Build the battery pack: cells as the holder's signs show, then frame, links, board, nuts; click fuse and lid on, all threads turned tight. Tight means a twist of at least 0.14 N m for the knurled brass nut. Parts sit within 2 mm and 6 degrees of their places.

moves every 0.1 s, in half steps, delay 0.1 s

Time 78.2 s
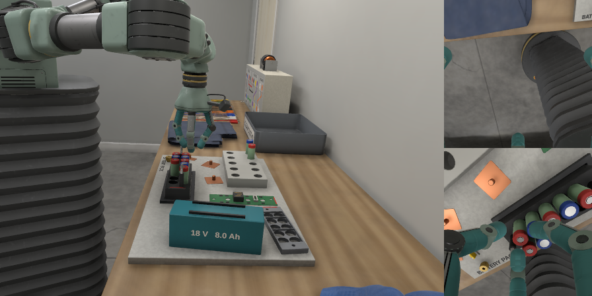C518 R486568461499600500411499455030t500477646i520511646m480511646e475499392 L446515554500600500547500412142t500582647i571459647m429459647e395470600

R579496592499540498500e541500605
R579494592501540497500
R579492592501538497500
R580494590501540497500
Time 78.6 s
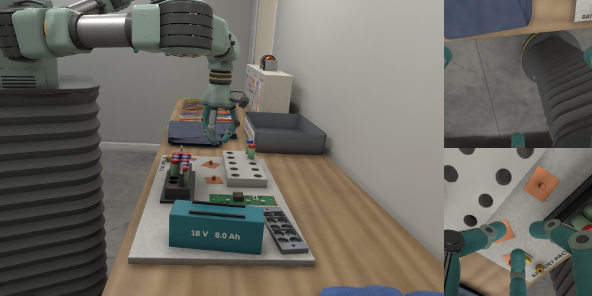C518 R501567478499600500402499479030t500477646i520511646m480512646e482498411 L446515554500600500547500412142t500582647i571459647m429459647e395470600

R581494591501540497500
R578498591502540499500
R574502586502536499500
R558512567499530498500
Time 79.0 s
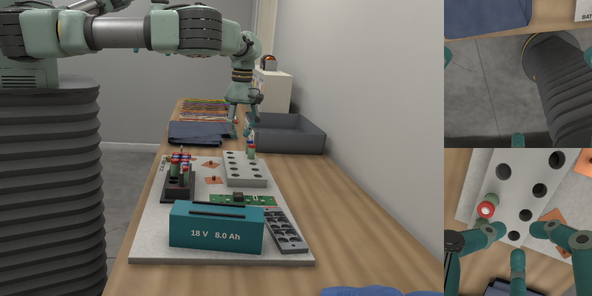C518 R517567494499600500400499504030t500477646i520511646m480512646e486499431 L446515554500600500547500412142t500582647i571459647m429459647e395470600

R540518545499522498500
R520514522499514498500
R505506506501506497500
hold
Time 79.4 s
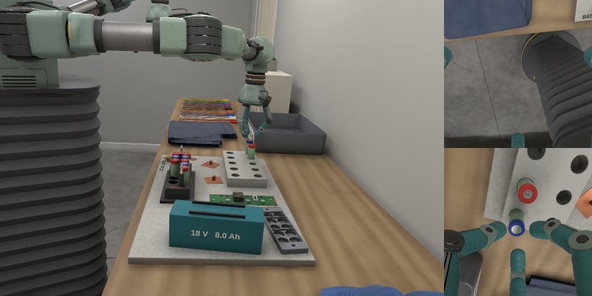C518 R525570504499600499402499520030t500477646i520511646m480512646e486502446 L446515554500600500547500412142t500582647i571459647m429459647e395470600

hold
hold
R497508499
R497518499
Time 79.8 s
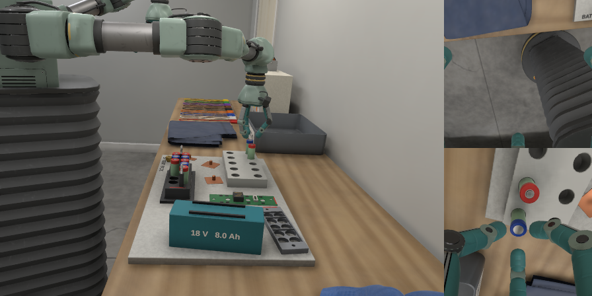C518 R526570504500600500402500520030t500477646i520511646m480512646e486503446 L446514554500600500547500412142t500582647i571459647m429459647e395470600

R497524499
R497522499
R496516497
R496510497
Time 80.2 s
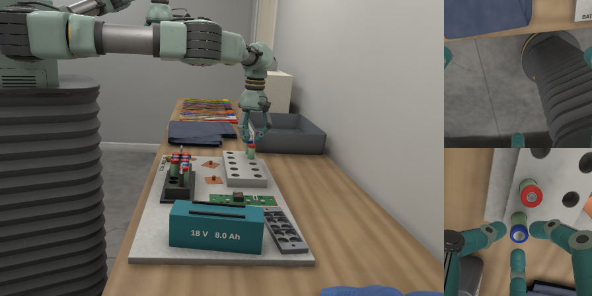C518 R526574505500600500402500520030t500477646i520511646m480512646e486505446 L446515554500600500547500412142t500582647i571459647m429459647e395470600

hold
hold
hold
Rt500505500i496498500m504498500
hold
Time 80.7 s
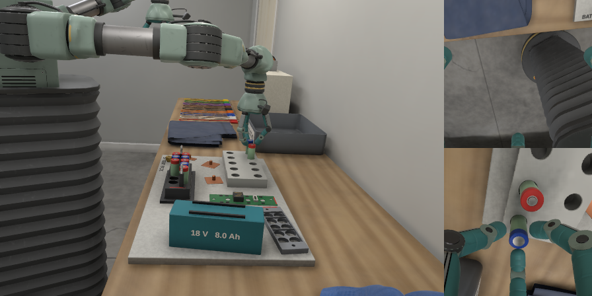C518 R526576504500600500402500520030t500477646i520511646m480512646e486506446 L446515554500600500547500412142t500582647i571459647m429459647e395470600

Rt500505500i496498500m504498500
Rt500504500i496498500m504498500
Rt500508496i490495495m510494495
Rt500516491i479488487m521488487
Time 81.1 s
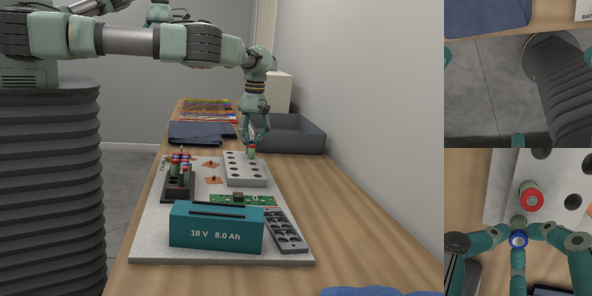C518 R526576504500600500402500520020t500483647i516509647m484509647e486506446 L446515554500600500547500412142t500582647i571459647m429459647e395470600

Rt500515492m519489488
Ri482489489m518490489
Ri482489489m519490489
Rt500514493i481489488
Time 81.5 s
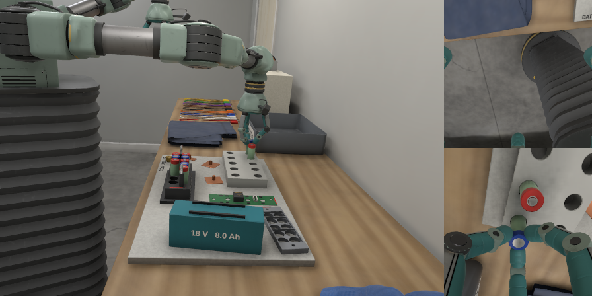C518 R526576504500600500402500520015t500485645i514508645m486508645e486506446 L446515554500600500547500412142t500582647i571459647m429459647e395470600

Rm519489488
hold
Rt500515492i480488487m520489487
hold
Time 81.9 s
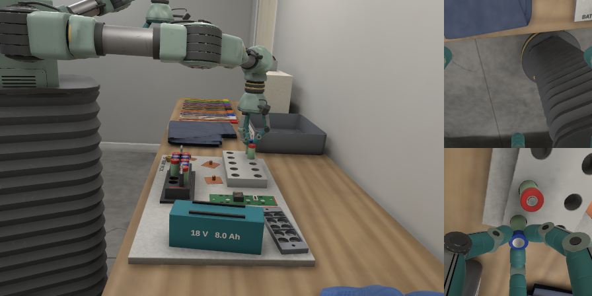C518 R526576504500600500402500520015t500485645i514508645m486508645e486506446 L446515554500600500547500412142t500582647i571459647m429459647e395470600

hold
R496496497t500516491i479488486m521488486
Ri478487486m522488486
Rt500517491i478487485
Ri477486485m523488485
Rt500518490i477486484m524487484
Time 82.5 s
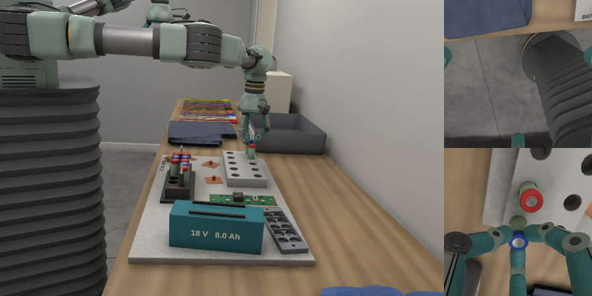C518 R526576504500600500402500520015t500485645i514508645m486508645e486506446 L446515554500600500547500412142t500582647i571459647m429459647e395470600

R497492499i476486484
R497472499
R496446500
R494420496500506500500
R488408488500512500500
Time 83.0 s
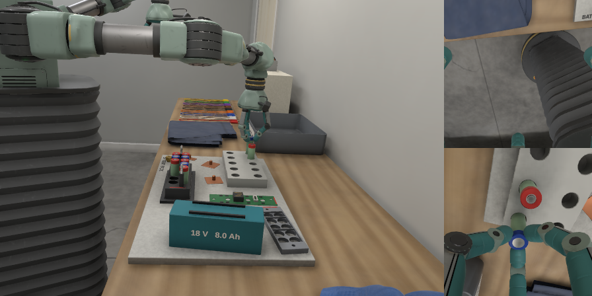C518 R526572504500600500402500520015t500485645i514508645m486508645e486504446 L446515554500600500547500412142t500582647i571459647m429459647e395470600

R471412468500520500500
R453428445500524500500
R437450422500530500500
R429464410501532502500
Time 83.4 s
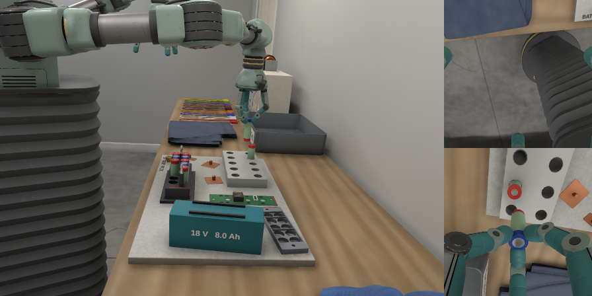C518 R521557500500600500405500530015t500485645i514508645m486508645e486494438 L446515554500600500547500412142t500582647i571459647m429459647e395470600

R422474405501534502500
R422478405499534503500
R420480406498534501500
R421478408498534501500
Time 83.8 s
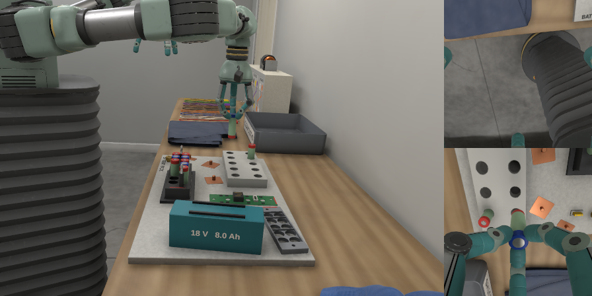C518 R508552483501600501413500549015t500485645i514508645m486508645e483492416 L446514554500600500547500412142t500582647i571459647m429459647e395470600

R421478408500534500500
R421478408499534503500
R422478405499534503500
R422480407499534503500
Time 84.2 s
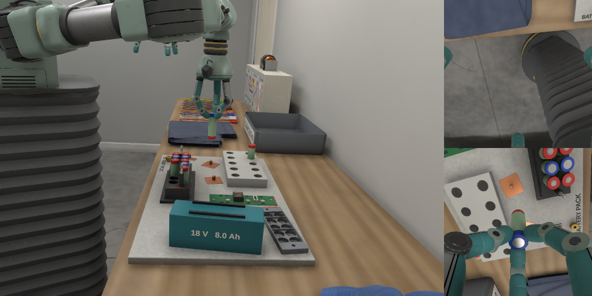C518 R494548466501600500426500567015t500485645i514508645m486508645e477493397 L446515554500600500547500412142t500582647i571459647m429459647e395470600

R422486407500534500500
R425494412500532500500
R437514426498528501500
R452538448499524503500
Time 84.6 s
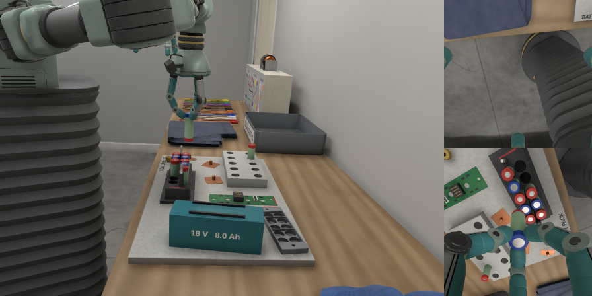C518 R481546448501600501442500581015t500485645i514508645m486508645e466495380 L446515554500600500547500412142t500582647i571459647m429459647e395470600

R473566473499516503500
R488586490
R496584500498504501500
R496566500
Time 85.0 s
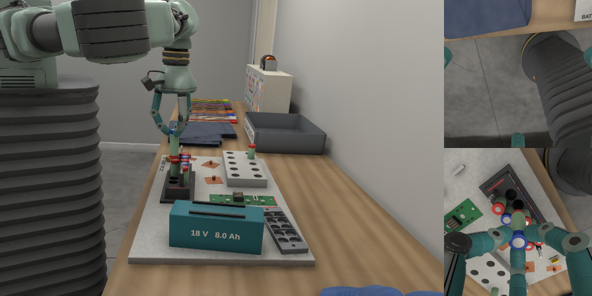C518 R475557441500600500452500588015t500485645i514508645m486508645e461501373 L446515554500600500547500412142t500582647i571459647m429459647e395470600

R496536500
hold
hold
hold
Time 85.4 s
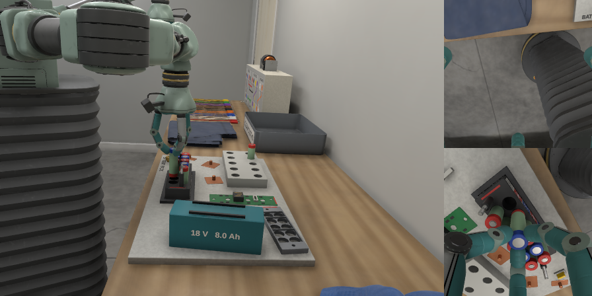C518 R474566441499600500453500588015t500485645i514508645m486508645e461504373 L446515554500600500547500412142t500582647i571459647m429459647e395470600

hold
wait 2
R499496503
hold
R499496503
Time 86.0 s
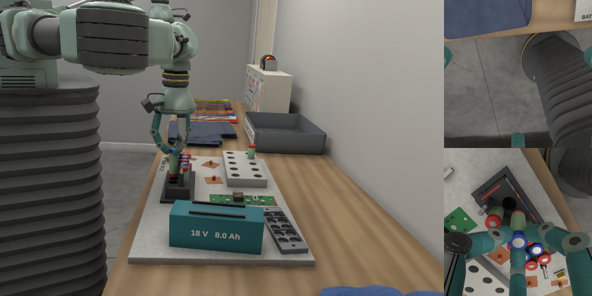C518 R475566441500600500453500588015t500485645i514508645m486508645e461504373 L446515554500600500547500412142t500582647i571459647m429459647e395470600

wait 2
R497498504
R499500503
R500504504
R499506503
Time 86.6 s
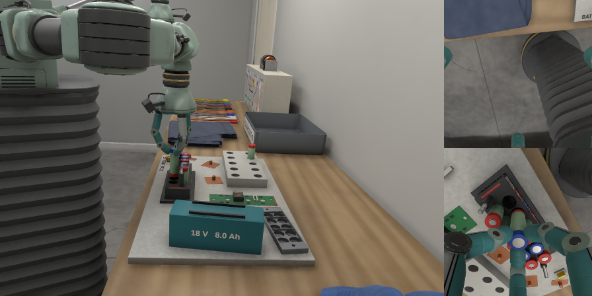C518 R475566442500600500453500588015t500485645i514508645m486508645e461504373 L446515554500600500547500412142t500582647i571459647m429459647e395470600

R496510502
R496510500
R496510500
R498510501
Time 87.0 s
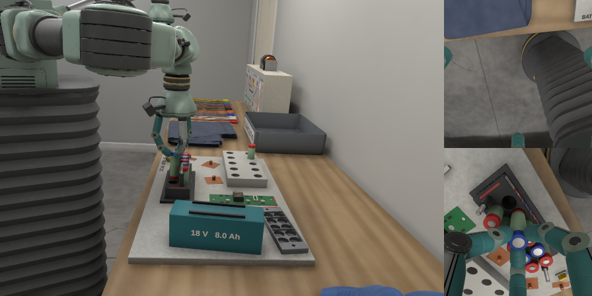C518 R475568442499600500453500588015t500485645i514508645m486508645e461505373 L446515554500600500547500412142t500582647i571459647m429459647e395470600

R498510501
R498510501t500514493i481489488m520490488
R496506502t500506497i492495496m508496496
Rt500499500i501500500m499500500
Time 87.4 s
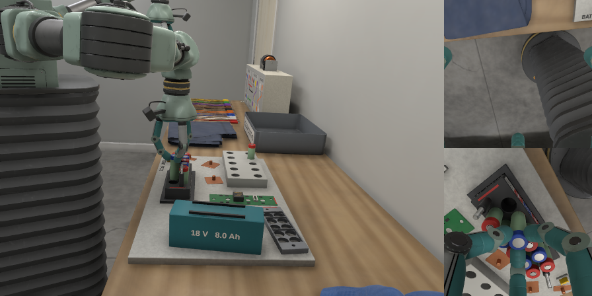C518 R475571442500600500453500588015t500485645i514508645m486508645e462506373 L446515554500600500547500412142t500582647i571459647m429459647e395470600

Rt500498500i501501500m498501500
Rt500498500i502501500
hold
Rt500499500m499501500
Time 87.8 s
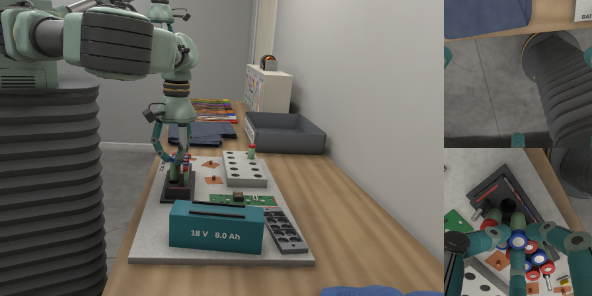C518 R475571442500600500453500588020t500483646i516509646m484509646e462506374 L446515554500600500547500412142t500582647i571459647m429459647e395470600

Rt500498500i501501500
Rt500497501i502501501m498502501
hold
Rm498501501
Ri501501500
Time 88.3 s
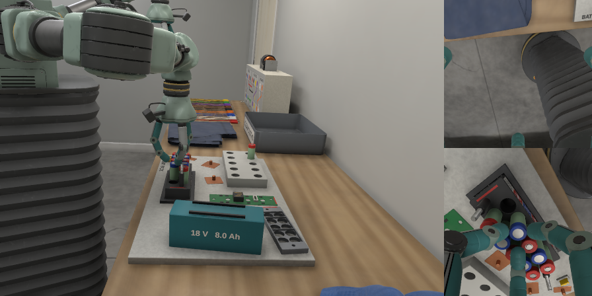C518 R475571442500600500453500588025t500479646i518510647m482510646e462506374 L446515554500600500547500412142t500582647i571459647m429459647e395470600

R498496501t500499500e504492504 Le500502500
R508488512
R521480525500502500500t500498500i501501500m498501500
R544478548500504500500i501501500
R563482565500508500500
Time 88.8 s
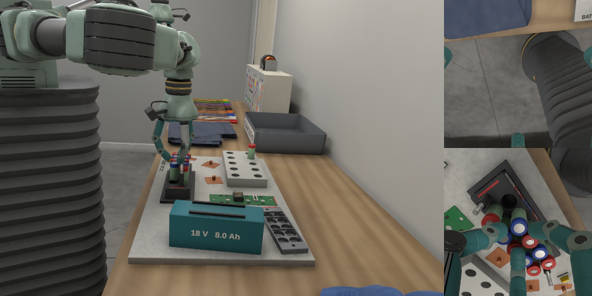C518 R477570444499600500453500588027t500478646i519511646m481511647e463504375 L446514554500600500547500412142t500582647i571459647m429459647e395470600

R577488578500508500500
R579492583500508500500
R580494585501508497500
R579494583501508497500
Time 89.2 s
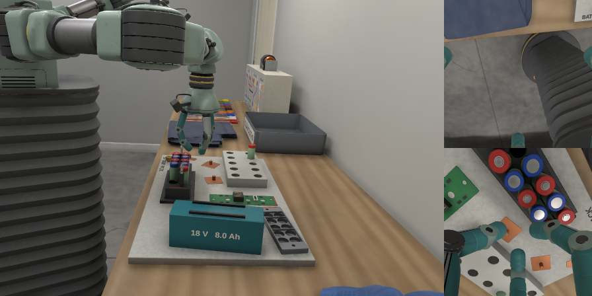C518 R490568457499600500457500590030t500477646i520511646m480512647e473503389 L446515554500600500547500412142t500582647i571459647m429459647e395470600

R581494583501508497500e543494595
R581492582501508497500e538492604
R580492585501508497500e536492607
R579496583499508498500
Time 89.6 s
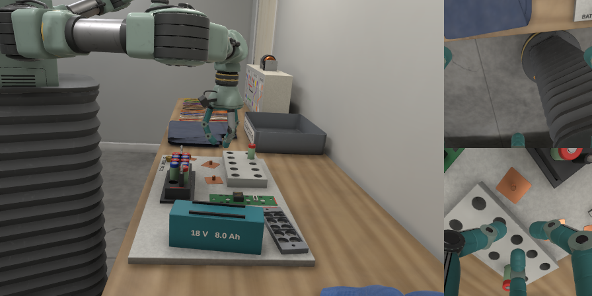C518 R505567472499600500462500592030t500477646i520511646m480512647e481502406 L446514554500600500547500412142t500582647i571459647m429459647e395469600

R579494583499508498500
R574504577501508497500
R560514562501506497500
R541518542
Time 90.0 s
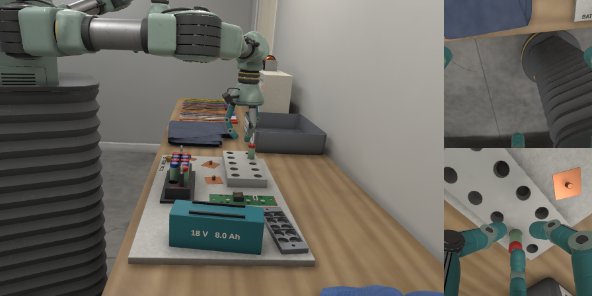C518 R520567487499600499466500594030t500477646i520511646m480512647e486502426 L446515554500600500547500412142t500582647i571459647m429459647e395469600

R520516522500502500500
hold
hold
hold
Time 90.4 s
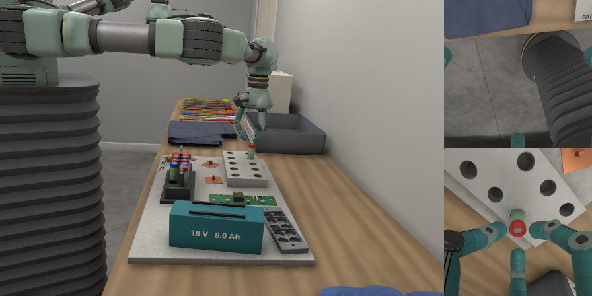C518 R526570493499600500468500595030t500477646i520511646m480512647e486504435 L446515554500600500547500412142t500582647i571459647m429459647e395469600

hold
hold
hold
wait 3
R496508497
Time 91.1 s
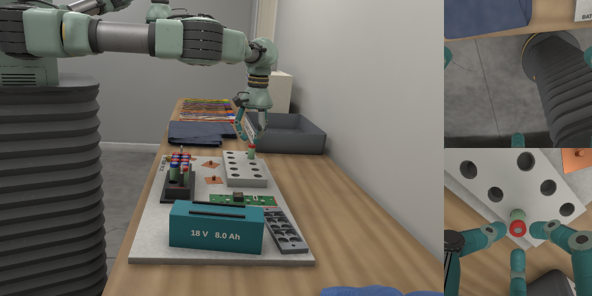C518 R526570493500600500468500595030t500477646i520511646m480512647e486504435 L446515554500600500547500412142t500582647i571459647m429459647e395469600

R496518497
R497524499
R498522501
R496516500
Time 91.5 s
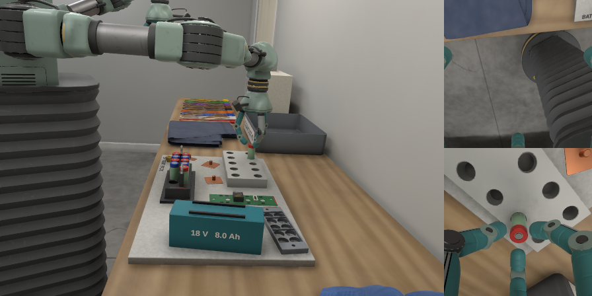C518 R526573493500600500468500595030t500477646i520511646m480512647e486506434 L446515554500600500547500412142t500582647i571459647m429459647e395469600

R496510500
R497502499501500497500
hold
hold
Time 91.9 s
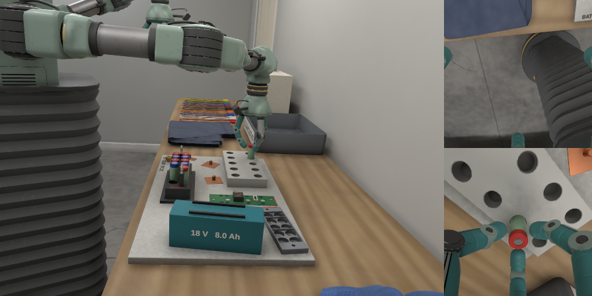C518 R526576493500600500468500595030t500477646i520511646m480512647e486507435 L446515554500600500547500412142t500582647i571459647m429459647e395469600

Rt500504500i497498500m504498500
Ri496497500
Rt500505500m505497500
Rt500502500i498499500m502499500
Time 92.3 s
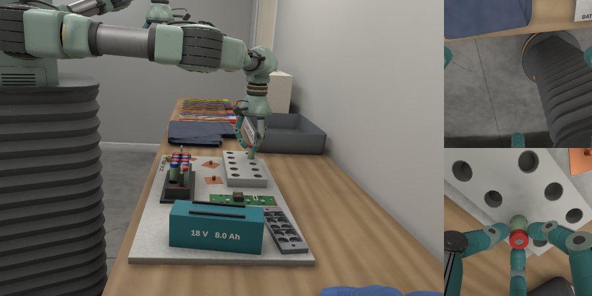C518 R526576493500600500468500595023t500481646i517510647m483510647e486507434 L446515554500600500547500412142t500582647i571459647m429459647e395469600

Rt500508497i490494495m511494495
Rt500517492i479488487m521488487
Rt500521489i474485482m526485482
Rt500519489i476487483m524486483
